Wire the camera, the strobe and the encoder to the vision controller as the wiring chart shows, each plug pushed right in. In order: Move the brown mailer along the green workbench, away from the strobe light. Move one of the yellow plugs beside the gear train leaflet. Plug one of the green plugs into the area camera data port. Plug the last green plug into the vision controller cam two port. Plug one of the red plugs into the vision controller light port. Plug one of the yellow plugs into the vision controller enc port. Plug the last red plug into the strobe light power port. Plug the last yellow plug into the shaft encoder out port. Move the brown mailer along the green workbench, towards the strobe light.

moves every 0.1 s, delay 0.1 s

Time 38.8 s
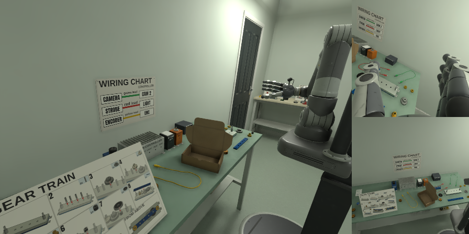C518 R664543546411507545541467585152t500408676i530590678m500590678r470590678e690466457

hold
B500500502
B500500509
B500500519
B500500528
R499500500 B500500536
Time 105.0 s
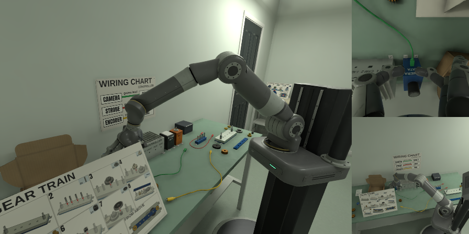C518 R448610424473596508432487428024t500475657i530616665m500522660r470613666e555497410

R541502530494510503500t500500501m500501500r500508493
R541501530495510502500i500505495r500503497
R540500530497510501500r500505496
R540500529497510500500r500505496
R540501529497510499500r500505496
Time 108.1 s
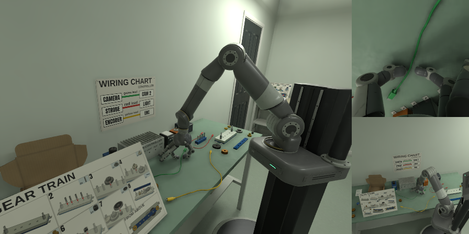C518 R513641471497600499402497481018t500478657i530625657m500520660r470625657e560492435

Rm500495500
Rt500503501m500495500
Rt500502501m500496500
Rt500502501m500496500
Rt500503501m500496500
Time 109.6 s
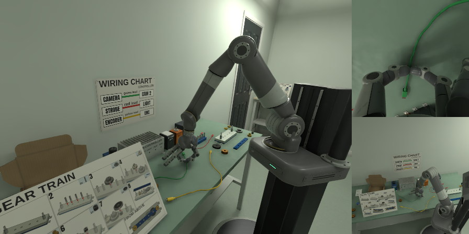C518 R521638453496600499403496478000t500487659i530622658m500508662r470624658e568484427

R509507480i500492506r500491507
R505512489499499499500i500492506r500492506
R503509496i500492506r500492506
Ri500492505r500492505
R501503499500500500500i500492505r500492505
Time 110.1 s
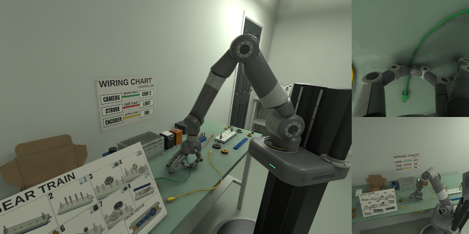C518 R524641448497600499403496476000t500487659i530613666m500508661r470613666e568485426

Ri500492505r500492505
Ri500492505r500492505
Ri500492505r500492505
Ri500492505r500492505
R501503500t500507496i500494503r500494503
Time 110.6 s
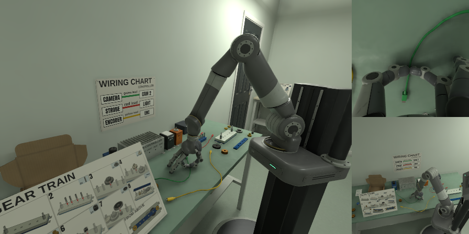C518 R524641447495600499403495476000t500487659i530609668m500508661r470610668e568484426

Rt500503497i500499501m500495495r500498501
R501501500t500494499i500506496m500507498r500506496
R501497500t500488499i500511492m500515499r500507495
R500491500t500487500i500511492m500516500r500511492
R500481501501500499500i500512491r500512490
R499475505502500500500m500505500r500509493
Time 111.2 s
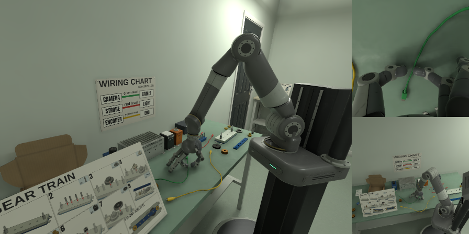C518 R524638447496600499403496476021t500477658i530619662m500521660r470618663e571482424

R497476517506500501500t500498500m500501500
R495481529510500503500e509494485
R493486536513500504500
R493489538514500503500
R494492533512499503500
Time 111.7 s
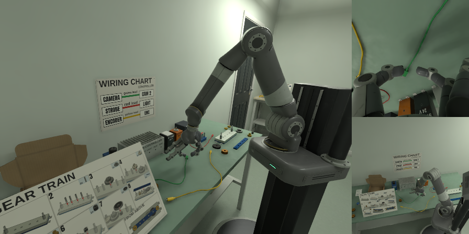C518 R522627461491599514403495475027t500474658i530625657m500524660r470625657e576479418

R495495525509499503500
R498497514506500501500
hold
R500501500501500500500
hold
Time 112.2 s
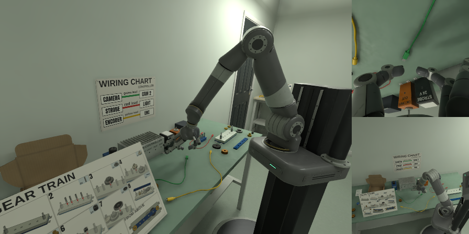C518 R520624470488596525403495474027t500474658i530625657m500524660r470625657e575480415

hold
hold
R501505499500504500500
R502511499500508500500
R502516498500511500500
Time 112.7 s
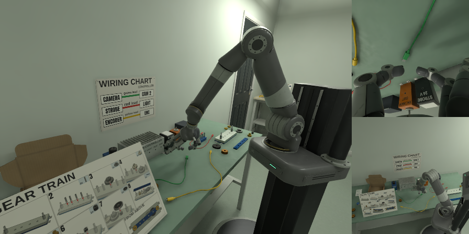C518 R520626470489596526403495478027t500474658i530625657m500524660r470625657e573481414

R503520498500513500500
R503522499500512500500
R503522499500510500500
R502519499500506500500
R501515499
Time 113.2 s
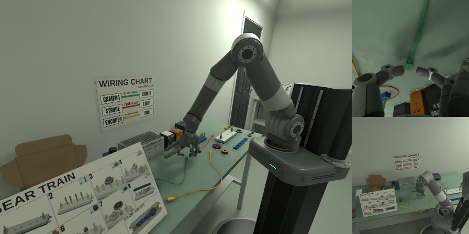C518 R522638469495596527400495499027t500474658i530625657m500524660r470625657e562490411

R500509500
hold
Rt500500501
hold
Rt500504501m500496500
Rt500505501m500495500
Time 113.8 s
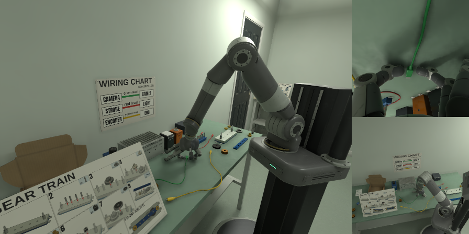C518 R522641469495596527400495500025t500475657i530625657m500523660r470625657e561491411

Rm500495500
Rt500503501m500495500
Rt500502501m500495500
Rt500502500m500495500
Rt500503500m500495500
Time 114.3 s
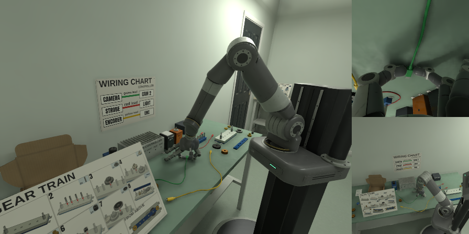C518 R522640469495596527400495500013t500479658i530625657m500516660r470625657e561491411

Rt500501499i500499501m500497498
Rt500505497i500496503m500490494r500495504
Rt500509495i500492506m500484490r500493506
Rt500510494i500492506m500482489r500493506
Rt500509496i500492506m500486492r500492506
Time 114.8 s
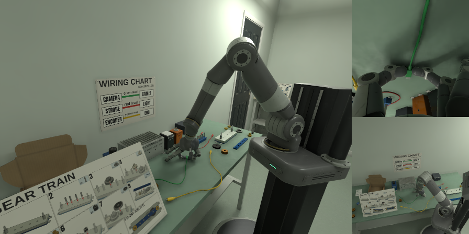C518 R522641469495596527400495500009t500480657i530620660m500513659r470619662e561491411

Rt500510495i500492506m500484491r500492506
Rr500492506
Rt500512495i500492506m500482491r500492505
Rr500492505
R501499500i500492506m500482490r500492505
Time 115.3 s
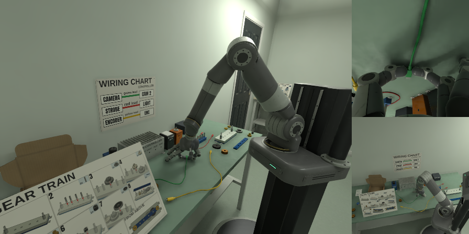C518 R522640469494596527400494500009t500481657i530618662m500513659r470607670e561490412

R501490500r500492504
R501480500t500511494i500492505r500494503
R500475500t500510495i500492505m500484491r500496502
R500477500t500508496i500492505m500486493r500495502
R500486500t500509495i500492505m500484491
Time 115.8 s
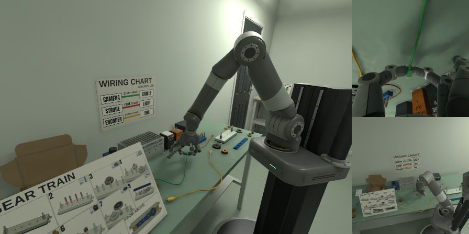C518 R522632469495596527400494500009t500481657i530608669m500513660r470599675e567486410

Rt500511494i500492505m500482490
Rt500510495i500491504m500483491r500498501
Rt500506497i500493503m500489494r500498501
R499498500t500505498i500495502m500492496
R497490499500499500500
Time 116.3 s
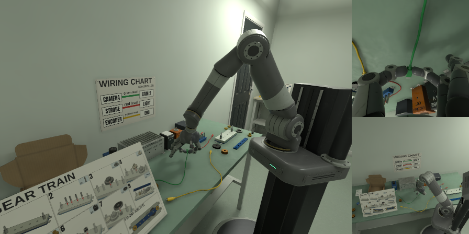C518 R522629469495596527400495500009t500481657i530595676m500514660r470594677e569485409

R493482496500496500500
R482480489499489499500r500501500
R469483482498483499500
R462486478498479499500t500506497m500489495
R461488478499478499500t500508496m500487493
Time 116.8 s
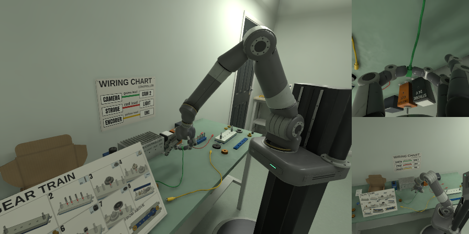C518 R509620461490597524403496476010t500481658i530594676m500514660r470595677e574481410

R461491477499478499500t500509495m500486492
R459495476499477500500t500510495m500484491e491506504
R459501477499477501500t500511494m500482490e488508504
R460505478499478501500m500481489
R461509479500479501500
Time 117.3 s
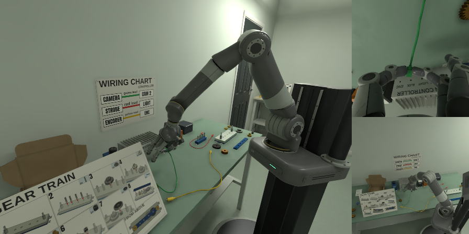C518 R487619448482597517422497437009t500481657i530594676m500513660r470595677e568485412

R462511482500480502500
R466514490500484502500
R472517499500490502500
R480518506500495501500
R486516509
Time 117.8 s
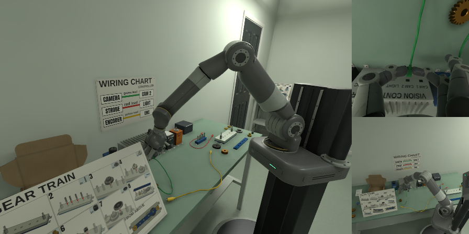C518 R470627444478597512440497420009t500481657i530594676m500513660r470595677e557494416

R493509507
Rt500510494m500484491
Rt500509495m500486492
R501500500500500501500t500505497i500498501m500491496r500499500
Ri500499500m500492496
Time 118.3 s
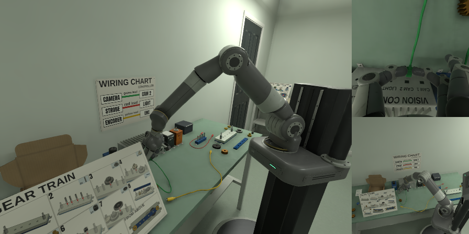C518 R468629445477597512441496420009t500481657i530594676m500514660r470594677e555496417

hold
R499499501i500501500
R495500506500499500500
R490501511500498499500
R490501510
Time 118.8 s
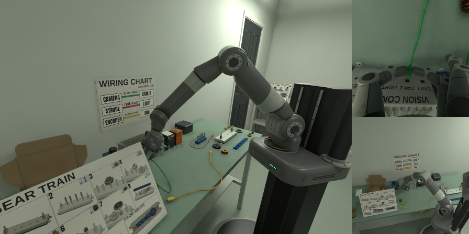C518 R466629448477597512442496419010t500481657i530594677m500514660r470594677e554497419

R493500507
R496500505
R496500504501499500500
R495500504
R495499505500498501500
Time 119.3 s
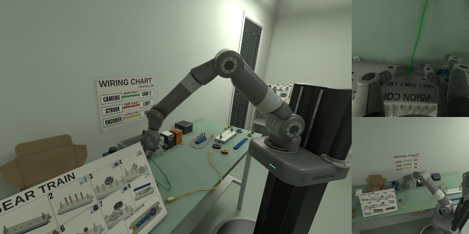C518 R463629450478597512443497418010t500481657i530594677m500514660r470594677e552499421

R495499506t500506497m500489495r500501499
R495500506t500508496m500488493
R493500506t500509496m500486492
R492500507t500510495m500484491
Rt500511494m500483490
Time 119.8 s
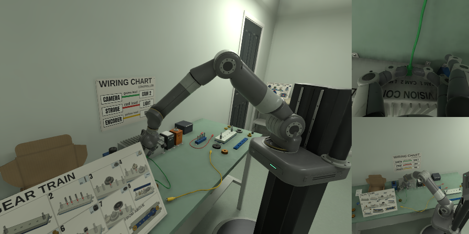C518 R461629453477597512444496417009t500481657i530594677m500513659r470594676e551500423

Rm500482490
R499500501
R501500499
R503501498
R503501497t500510495m500485492r500499501
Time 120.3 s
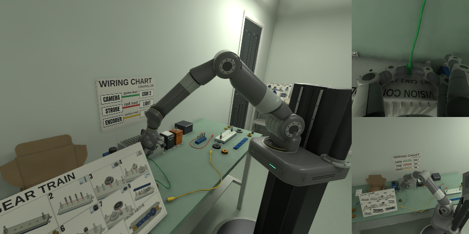C518 R461629452476596512444496417008t500481657i530594677m500513659r470595676e551500422

Rt500508495m500487493
Rt500510495m500485492
Rt500511494m500483491
Rm500482490
Rt500513493m500481489
hold
Rt500510495m500485492
R502501498t500503499m500495498
Rt500499500m500501500
Rt500497500m500502500
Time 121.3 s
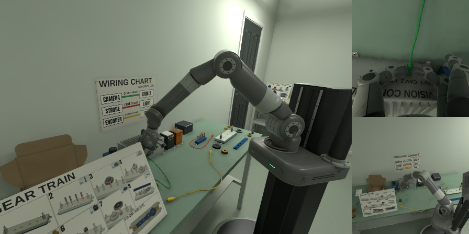C518 R462629452476596512444496417010t500481658i530594677m500514660r470594677e551500422

R502501497t500496499m500503499
R504502495500502499500t500495500m500504500
R505502493500504500500t500494501i500515492m500507500r500515492
R505503493500505500500t500496500i500522487m500505500r500517491
R505504495500504500500t500498500i500522486r500517490
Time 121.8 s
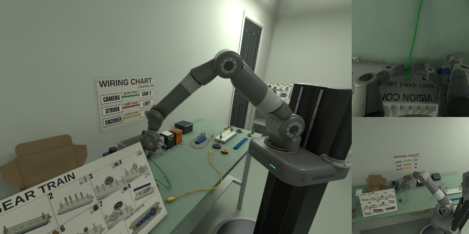C518 R464630450477597513440496420023t500475658i530606671m500520660r470604671e552499420

R503503497t500501500i500516489m500501500r500516489
Ri500511492r500514489
Rr500511491
R500500500t500501500i500503497
Rt500501500i500502498r500503498
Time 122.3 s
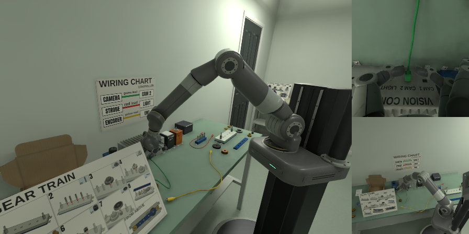C518 R465631449478597513439496421022t500475658i530623658m500521660r470623658e552499419

Rr500502499
Rt500504500m500496500
R501500501t500505500m500495500
R502500502
Rt500504500m500495500
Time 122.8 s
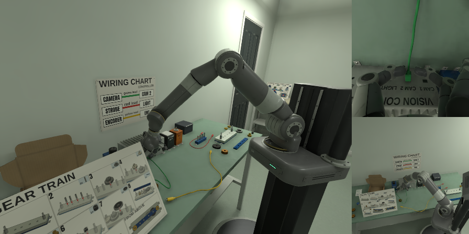C518 R465631449478597513439496421014t500480658i530624657m500517660r470625657e552499419

Rt500503500m500495500
Rt500503500m500495500
Rt500499500m500495500
R498500501m500495500
R497500502m500495500
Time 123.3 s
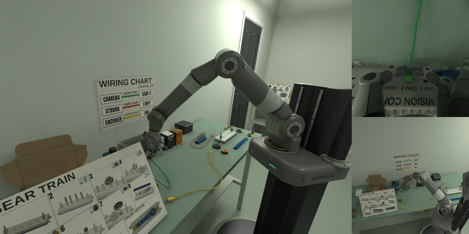C518 R465631450478597513439496421006t500481658i530624657m500510660r470625657e552499419

R496500503t500503498m500497498
R495500505t500508496i500494505m500491494r500496503
R494500507t500513494i500493506m500485490r500492506
R493499507t500513494i500493506m500483489r500492507
Ri500492506r500492506
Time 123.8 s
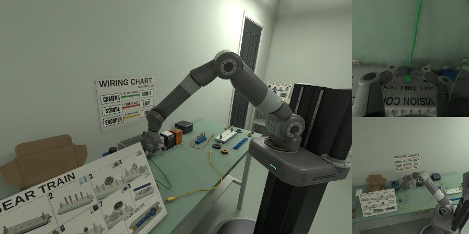C518 R464631450478597513438496421001t500484657i530618662m500508658r470618662e551500420

Rt500511494i500492506m500483490r500492506
R497499503t500511494i500492506r500492506
R499499502i500492505r500492505
R501499500i500492505r500492505
R502500500
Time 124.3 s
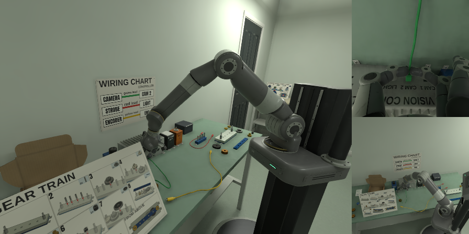C518 R464631450477597513438496421000t500485657i530606671m500508658r470606671e551500419

R501500500t500511494i500493504m500482490r500494503
R501500499t500510495i500494503m500484491r500494503
Rt500507497i500494503m500489495r500494503
Rt500505498i500496502m500492496r500494503
Rt500507497i500496502m500490495
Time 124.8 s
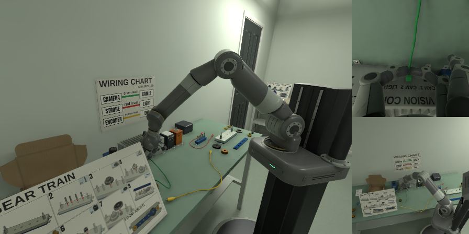C518 R464631450478597513438496421001t500484658i530598675m500508659r470598675e551500419

Rt500508496i500497501m500488493
Rt500509495i500499500m500487492
R502500499t500503498i500507496m500495496r500507496
R503498497t500493500i500517491m500509499r500517490
R507490494t500486501i500522486m500518501r500527482
R510480492t500484501i500520486m500520501r500522484
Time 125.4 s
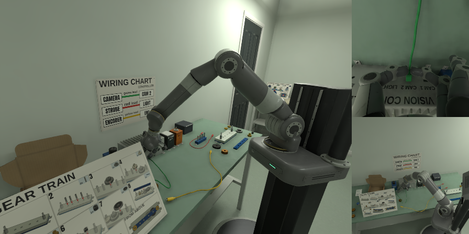C518 R465629449478597513439496421012t500480658i530610668m500515659r470611668e553498419

R513469490t500489501i500513490m500514501
R517464489500501500500i500509493r500506495
R525463498499506501500e531473491
R532467510497511502500
R536476524496516504500t500500499
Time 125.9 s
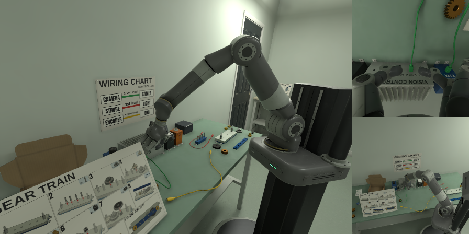C518 R477611447476596513433493427037t500469658i530625657m500529660r470625656e569484416

R538485535495519505500t500501500
R538489538494520504500
R537490538494521504500
R536492540495521503500
R536494541495520502500
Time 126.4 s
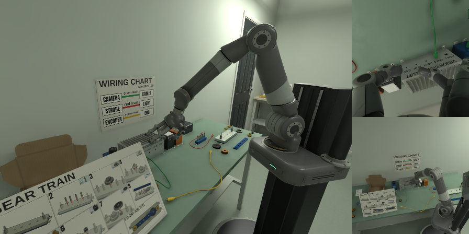C518 R497604468472595513411480458036t500470658i530624657m500529660r470625656e583475424

R535496542495520502500
R534498542496521502500
R533499542496521501500
R532499542496520500500
R532499544497521500500
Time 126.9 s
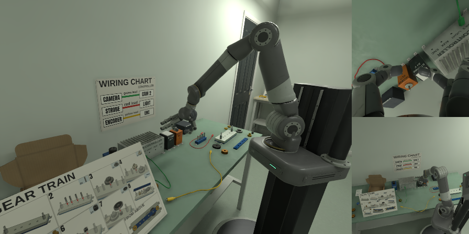C518 R516603491475596515403475498036t500470658i530624657m500529660r470625656e589473431

R532500543498521501500
R532500543498521501500
R533500543497521501500e494504510
R532501543497520501500
R531503543498520501500
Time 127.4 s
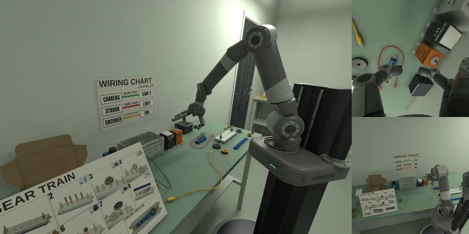C518 R533603516479596518411474537036t500470658i530624657m500529660r470625656e587475437

R530504545497521501500
R530507544496522500500
R528511544495522499500
R526515544494521499500
R524520545493521499500
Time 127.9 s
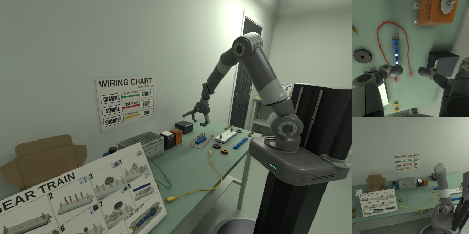C518 R549608540487598516434479572036t500470658i530624657m500529660r470625656e577483451

R522524544492521498500
R520527543491521497500
R519527541491520496500
R516523535493517496500
R512518526496513497500
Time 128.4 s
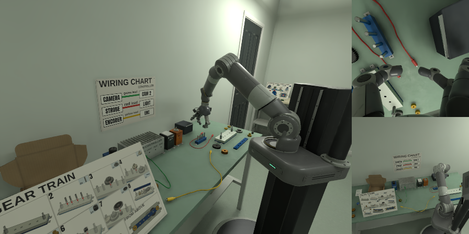C518 R560622563498600502465497594036t500470658i530624657m500529660r470625656e566506474

R506510513498507499500
R502503504500502500500
hold
hold
hold
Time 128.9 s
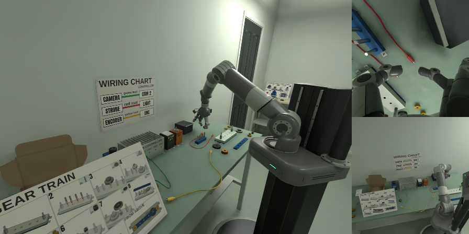C518 R561625566500600501472499596036t500470658i530624657m500529660r470625656e566510478

hold
R500510499500499500500
R500521499
R500528499500498500500
R500529499e494515506
R500525498
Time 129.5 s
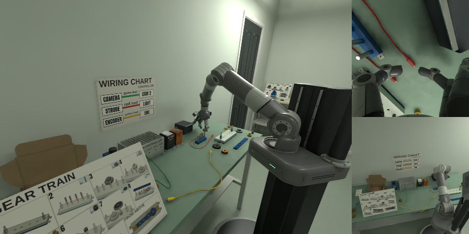C518 R561634566500600500470500595036t500470658i530624657m500529660r470625656e564516481

R500518499
R500509500
hold
hold
Rt500504500m500496501
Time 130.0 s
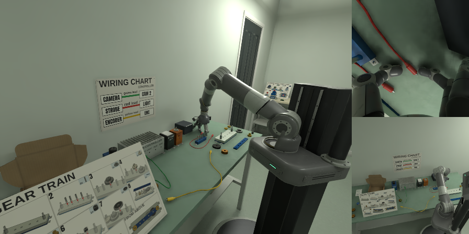C518 R561641566500600501469499595036t500470658i530624657m500529660r470625656e563518482

hold
Rt500504500m500495500
Rt500503500m500495500
Rt500503500m500495500
Rm500495500
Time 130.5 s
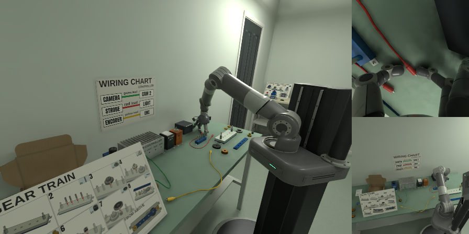C518 R561641566499600501469499595025t500474658i530624657m500522660r470625656e563518482

Rt500503500m500495500
Rt500504500m500495500
Rm500495500
Rt500504500m500495500
Rt500504500m500495500
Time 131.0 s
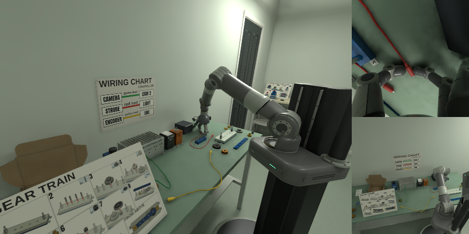C518 R561641566499600501469499595014t500478658i530624657m500516660r470625656e563518482

Rt500504500m500495500
R500498500t500501499m500496498r500499501
R500489500t500505496i500497503m500490493r500493506
R500479500t500509494i500493506m500484489
R500474499t500510494i500490508m500485490r500493506
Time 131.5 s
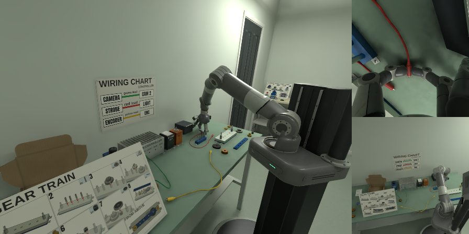C518 R561636566499600501469499595006t500481657i530622660m500510658r470620661e564516481

R500476499t500512494i500492507m500483491r500492506
R500486501i500492506r500492506
R501496501t500513493i500492506r500492506
Ri500494504m500483490r500492505
Rr500492505
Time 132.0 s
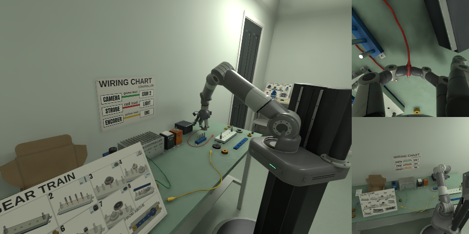C518 R561630566499600501469499595005t500482658i530608670m500510659r470610669e565512479

R500497499m500482489r500493504
R500486500t500513492r500492504
R499473500
R498460498500499500500r500494503
R496452495499497500500r500494502
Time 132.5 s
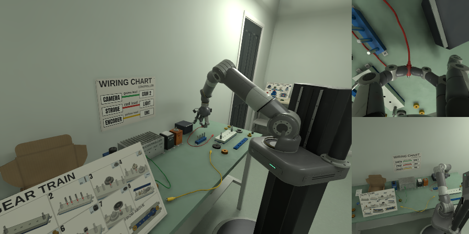C518 R561621566499600501469499595005t500482658i530604673m500510659r470600674e566509477

R491451490498494501500
R485453485498491502500
R481455482498489502500e507480481
R478456479497488502500
R477459475497488503500
